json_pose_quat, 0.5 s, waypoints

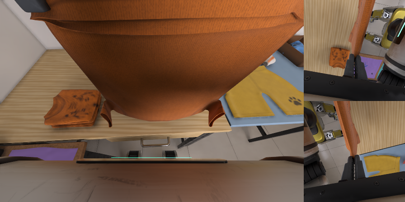R 244 -163 1207, 0 0 -100, 100 1 0, 4. L 242 109 1207, 0 0 -100, -100 -1 0, 4. Base. Head 0 58. Camera 109 0 1232, 53 0 -85, 0 -100 0
{"right": {"position": [0.244, -0.163, 1.207], "rotation": [0.001, -0.704, -0.710, -0.002], "gripper": 0.004}, "left": {"position": [0.242, 0.109, 1.207], "rotation": [0.001, 0.710, -0.704, 0.000], "gripper": 0.004}, "base": [0.000, 0.000, 0.000], "head": [0.000, 1.013]}

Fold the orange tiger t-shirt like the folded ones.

{"right": {"gripper": 0.006}, "left": {"gripper": 0.006}, "head": [0.000, 1.014]}
